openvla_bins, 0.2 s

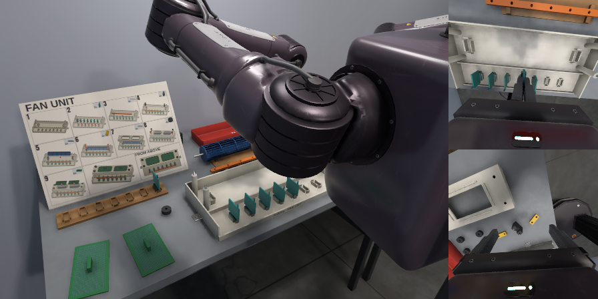R 455 -72 994, -1 86 51, 29 49 -82, 110. L 134 17 849, -1 87 50, 86 -25 44, 3. Base. Camera 569, 1 -86 -51

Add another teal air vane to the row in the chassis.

128 128 128 128 128 128 255 165 131 132 128 128 128 0 128 128 128
